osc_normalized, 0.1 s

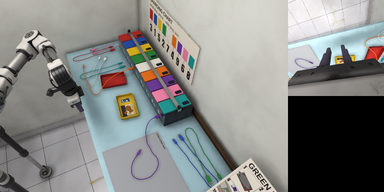R 561 -129 964, 11 -2 -99, 18 98 0, 32. Base. Camera 480 -816 1799, 34 53 -78, 84 -55 -1

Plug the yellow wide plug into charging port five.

[0.000, 0.000, 0.000, 0.000, 0.000, 0.000, 0.42, -0.026, 0.000, 0.000]
